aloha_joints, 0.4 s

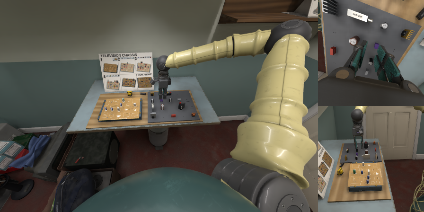R joints 127 54 43 113 -76 -68 -22, 675 -316 100, 0 1 -100, 94 -35 0, 30. Torso joints 578. Camera 124 -35 627, 63 -29 -72, -42 -91 0
[2.213, 0.945, 0.759, 1.978, -1.323, -1.186, -0.383, 0.27, 0.578]

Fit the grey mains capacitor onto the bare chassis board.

[2.263, 1.108, 0.696, 1.970, -1.381, -1.243, -0.518, 0.27, 0.579]
